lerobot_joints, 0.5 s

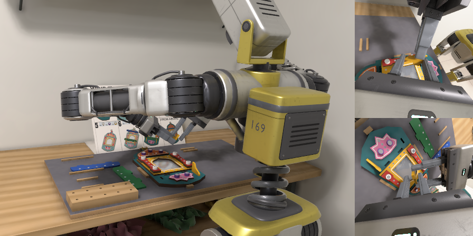R joints 98 30 -106 122 -108 48 -55, 379 27 154, 23 48 -85, 36 76 53, 23. L joints 75 42 -91 91 138 -63 94, 396 44 136, -37 -77 -53, -90 43 1, 45. Torso joints 433. Base. Camera -610 630 509, 83 -50 -25, -50 -86 7
{"right_j1.pos": 98.2, "right_j2.pos": 29.9, "right_j3.pos": -105.9, "right_j4.pos": 121.7, "right_j5.pos": -108.3, "right_j6.pos": 48.0, "right_j7.pos": -54.9, "right_grip.pos": 21, "left_j1.pos": 75.1, "left_j2.pos": 42.2, "left_j3.pos": -91.3, "left_j4.pos": 91.0, "left_j5.pos": 138.2, "left_j6.pos": -63.5, "left_j7.pos": 93.8, "left_grip.pos": 41, "t1.pos": 432.7, "forward.pos": 0.0, "left.pos": 0.0, "turn_left.pos": 0.0}

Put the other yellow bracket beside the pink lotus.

{"right_j1.pos": 97.4, "right_j2.pos": 29.0, "right_j3.pos": -106.1, "right_j4.pos": 120.9, "right_j5.pos": -109.5, "right_j6.pos": 47.8, "right_j7.pos": -54.3, "right_grip.pos": 0, "left_j1.pos": 75.1, "left_j2.pos": 42.2, "left_j3.pos": -91.3, "left_j4.pos": 91.0, "left_j5.pos": 138.3, "left_j6.pos": -63.5, "left_j7.pos": 93.8, "left_grip.pos": 32, "t1.pos": 432.7, "forward.pos": 0.1, "left.pos": -0.1, "turn_left.pos": 0.0}
